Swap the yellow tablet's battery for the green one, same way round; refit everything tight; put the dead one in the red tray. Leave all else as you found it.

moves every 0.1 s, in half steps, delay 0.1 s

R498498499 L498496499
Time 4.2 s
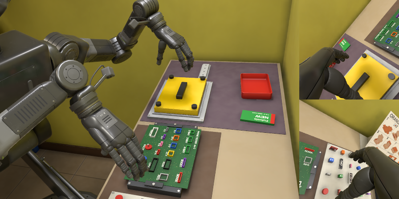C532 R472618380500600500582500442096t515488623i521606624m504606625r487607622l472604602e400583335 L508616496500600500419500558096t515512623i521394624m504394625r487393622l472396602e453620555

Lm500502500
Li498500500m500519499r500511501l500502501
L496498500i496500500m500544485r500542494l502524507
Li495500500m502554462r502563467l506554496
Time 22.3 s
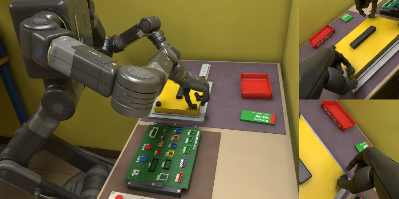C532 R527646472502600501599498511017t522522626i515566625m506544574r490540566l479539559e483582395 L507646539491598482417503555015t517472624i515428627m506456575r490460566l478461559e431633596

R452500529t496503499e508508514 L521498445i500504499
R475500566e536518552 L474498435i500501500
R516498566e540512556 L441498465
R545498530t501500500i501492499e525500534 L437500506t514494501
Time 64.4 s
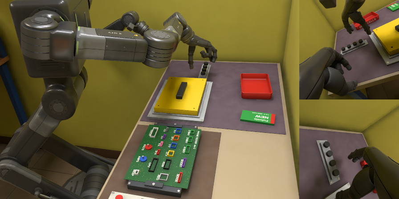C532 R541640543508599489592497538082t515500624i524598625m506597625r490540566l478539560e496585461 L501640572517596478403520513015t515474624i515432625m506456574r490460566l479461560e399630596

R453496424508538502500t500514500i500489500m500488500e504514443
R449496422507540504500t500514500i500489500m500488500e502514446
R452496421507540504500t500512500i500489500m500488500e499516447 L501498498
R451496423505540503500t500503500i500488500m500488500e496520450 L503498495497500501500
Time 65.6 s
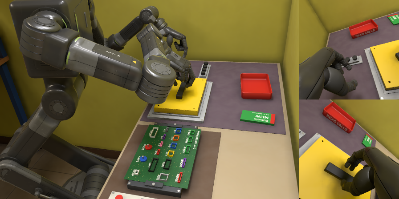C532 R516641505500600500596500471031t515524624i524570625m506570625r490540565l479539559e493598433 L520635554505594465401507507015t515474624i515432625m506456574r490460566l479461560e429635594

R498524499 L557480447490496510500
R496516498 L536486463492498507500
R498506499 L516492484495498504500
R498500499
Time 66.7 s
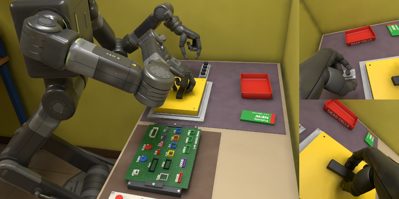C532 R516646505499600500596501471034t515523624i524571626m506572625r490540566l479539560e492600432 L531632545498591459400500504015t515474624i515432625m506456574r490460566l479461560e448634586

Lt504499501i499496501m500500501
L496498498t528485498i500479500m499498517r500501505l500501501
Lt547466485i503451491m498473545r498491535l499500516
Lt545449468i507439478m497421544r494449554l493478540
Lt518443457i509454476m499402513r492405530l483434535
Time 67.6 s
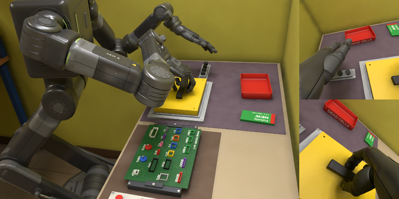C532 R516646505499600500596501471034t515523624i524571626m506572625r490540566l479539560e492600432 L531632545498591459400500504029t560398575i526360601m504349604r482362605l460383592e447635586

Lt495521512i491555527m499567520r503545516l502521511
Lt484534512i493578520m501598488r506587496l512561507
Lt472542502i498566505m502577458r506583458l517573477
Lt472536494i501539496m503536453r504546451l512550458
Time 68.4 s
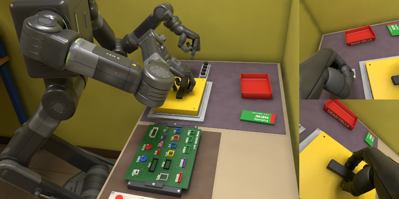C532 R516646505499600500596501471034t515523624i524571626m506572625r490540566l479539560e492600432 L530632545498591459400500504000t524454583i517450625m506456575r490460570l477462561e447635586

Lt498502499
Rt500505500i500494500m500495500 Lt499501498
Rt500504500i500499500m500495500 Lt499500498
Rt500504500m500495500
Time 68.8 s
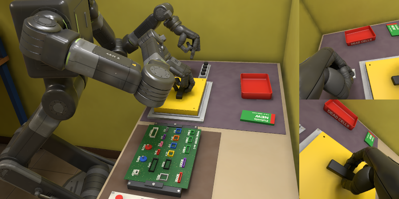C532 R516646505499600500596501471023t515528624i524566626m506566625r490540566l479539560e492600432 L531632545498591459400500504000t522456581i517452625m506456574r490460566l477462560e447635586

Rt500504500m501500500
Rt500505499i499494499m500497499r500500499
Rt501512496i499491498m500493497r500500497l500500497
Rt501517494i499488497m499490496l501500497
Rr500500497
R498496499t501518494m499490496r500500497l501501498
R496494498i498489497l500500498
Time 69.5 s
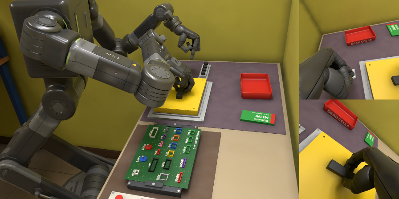C532 R516646505499600500596500471019t515530624i524564626m506565625r490540563l479539557e492600432 L531632545498591459400500504000t521456581i517452625m506456574r490460566l477462560e447635586

R498484499r500500497l500500498
R498472499l500500498
R501462494r500501497l500501498e511478497
R508458486
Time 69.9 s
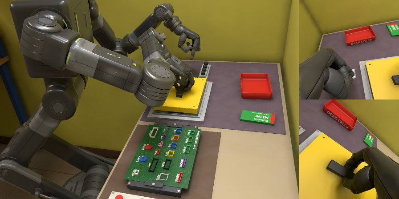C532 R516644505499600500596501471019t515530624i524564626m506564625r490540560l479540554e492599433 L531632545498591459400500504000t521456581i517452625m506456574r490460566l477462560e447635586

R527458472r500501498l500501498
R548468454
R569480437
R577490426r499501499l500501499
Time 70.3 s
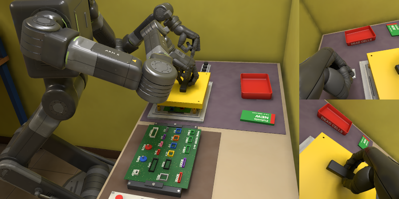C532 R521637500499600500596500471019t515530624i524564626m506564625r490541557l478541552e494594428 L530632545498591459400500504000t521456581i517452625m506456574r490460566l477462560e447635586

R582492422e490474435
R583492420e489472441
R574492420m500491497r500502499e485476444
R564494409e480482441
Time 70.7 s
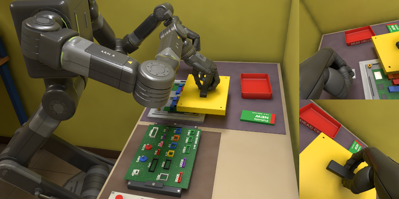C532 R538635485499600500596501471019t515530624i524564626m506564625r490542556l478542551e492589415 L531632545498591459400500504000t521456581i517452625m506456574r490460566l477462560e447635586

R547498403e472486434
R533502395e465488431
R525504388e458490427 L498496499
R522504386e454490429
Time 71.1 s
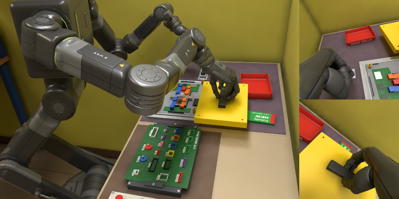C532 R549636465499600500596501471019t515530624i524564626m506564625r490543556l478542551e487586402 L531632545498591459400500504000t521456581i517452625m506456574r490460566l477462560e447634586

R520504390e454488438
R521502388e454486443
R521504388e456486448
R519506387e459488454
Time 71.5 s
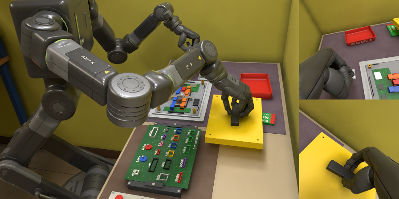C532 R554637442499600500596501472019t515530624i524564626m506564625r490543556l478542551e478584389 L531631544498591459400500504000t521456581i517452625m506456574r490460566l477462560e447634586

R517508400e463492464
R512516415e471496475
R510526437
R505534457
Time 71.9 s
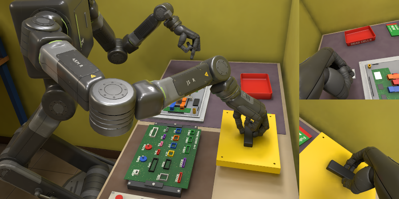C532 R558640422499600500596501471019t515530624i524564626m506564625r490543556l478542551e470582382 L531631544498591459400500504000t521456581i517452625m506456574r490460566l477462560e447634586

R502536471
R500532484
R499526490
R496520498
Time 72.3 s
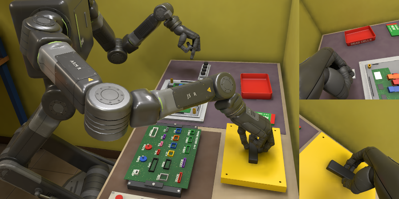C532 R559647414499600500596501471019t515530624i524564626m506564625r490543556l478542551e468584381 L531632544498591459400500504000t521456581i517452625m506456574r490460566l477462560e447634586

R497512501t503518494
R499506502
hold
hold
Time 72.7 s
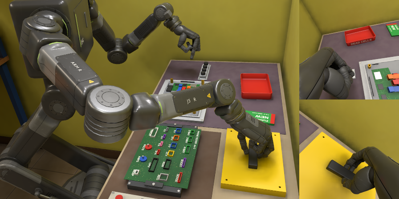C532 R559651414500600500596500471019t515530624i524564626m506564625r490543556l478542551e468586381 L531631544498591459400500504000t521456581i517452625m506456574r490460566l477462560e447634586

Rt502514496i499492497m500493497
R497498501t500505499i500497499m500498499
R497496501t500499500i500501500m500501500
R497492501t500499500i500501500m500501500
R498476499t500499500i500502500m500502500
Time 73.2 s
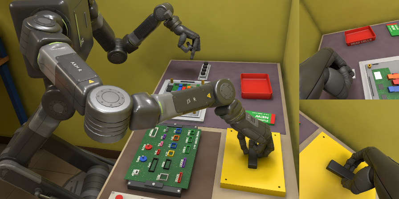C532 R559651414499600500596501471022t515528624i524565626m506565625r490543556l478542551e468586381 L531632544498591459400500504000t521456581i517452625m506456574r490460566l477462560e447634586

R500460500t500498500i500502500m500502500
R500448500t500495500i500506500m500505500r500499501l500499501
R498452504t500495500m500505500r500499502
R497468501r500498506l501498505
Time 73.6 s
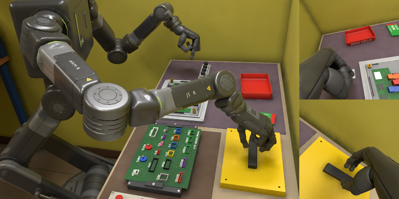C532 R559643414499600500596501471030t515525624i524569626m506569625r490542556l478541551e468584380 L531631544498591459400500504000t521456581i517452625m506456574r490460566l477462560e447634586

Rr500499504l501499503
Rr500499506l501499506
Rr500499505
Rl500499504
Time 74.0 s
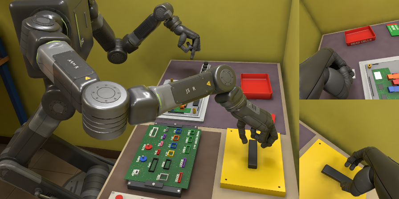C532 R559641414499600500596501471034t515523624i524572626m506572625r490541563l479539557e468582380 L531631544498591459400500504000t521456581i517452625m506456574r490460566l477462560e447634586

Rr500500502
hold
R497498505
hold
hold
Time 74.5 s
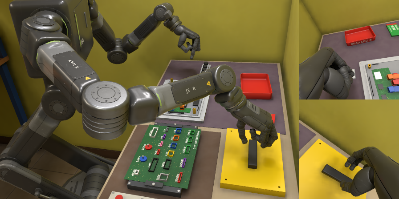C532 R558641414499600500596501471034t515523624i524572626m506572625r490540566l478539560e468582380 L531631544498591459400500504000t521456581i517452625m506456574r490460566l477462560e447634586

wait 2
Rt500496501i499505501m500496498
Rt500486502i497516502m499483487
Rt500474501i495526500m499474469
Rt500472498i493526497m500478460
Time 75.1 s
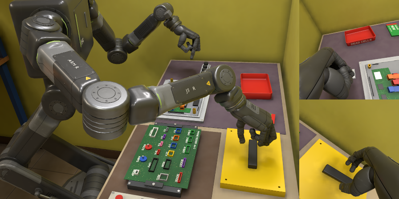C532 R558641414499600500596501471043t515513626i522584628m505559616r490540566l478539560e468582380 L531631544498591459400500504000t521456581i517452625m506456574r490460566l477462560e447634586

Rt500480496i494517496m501491470
Rm501499482
Rm500500492
Rm500500495
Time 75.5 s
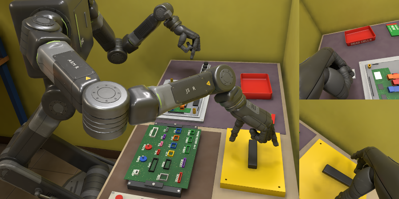C532 R558641414499600500596501471071t515489623i515605624m506544577r490540566l478539560e468582380 L531631544498591459400500504000t521456581i517452625m506456574r490460566l477462560e447634586

Rm500500498
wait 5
R491496516501492498500t500509502i500498501 L496500495501500498500
R484494537501480498500t500514502i500492502e497492494 L492504489500500496500
R471490564500464500500t500515499i500489501 L487508477499500493500
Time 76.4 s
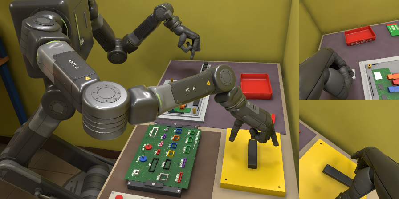C532 R558641415500600500596500473070t515490623i515605624m506544574r490540566l478539560e468582380 L531632544498591459400500504000t521456581i517452625m506456574r490460566l477462560e447634585

R464488585500450500500t500512494i500488500 L482514467500500491500
R457488599500444500500t500511487i500489493 L476518457500500488500
R455488603500442500500t501510485i500487486 L473522449500500488500
R456488604500440500500t501510489i501488484 L473522446499500486500
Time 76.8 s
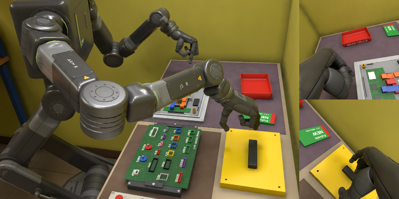C532 R552639431500600500600500504042t515509618i515589624m506544574r490540566l478539560e467581379 L528635538504591459400506504000t521456581i517452625m506456574r490460566l477462560e442638582

R457488602501440498500t501512494i501490490e517494511 L473522446499500486500
R457488602501442498500t501510498i501490496e523494517 L473526446499500486500
R456488601500442500500t501504499i501494499e527496522 L473524446499500486500
R454496600502446501500i501495500e528504524 L475524450500500488500
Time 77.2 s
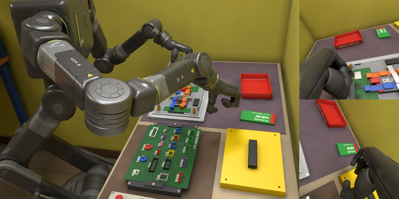C532 R543637452501600500590500544020t517523607i516573608m506544574r490540566l478539560e470581381 L523639526513590459401516504000t521456581i517452625m506456574r490460566l477462560e432642576

R451506597503450499500e527508526 L478522456500500488500e461506483
R448514595503454499500i500498500 L484524466500500491500e472500505
R445520591503458499500t499499500 L487522477499500493500e479498509
R443524592504458497500t500503499i501496498m500500499r500500499l501501499 L492520489
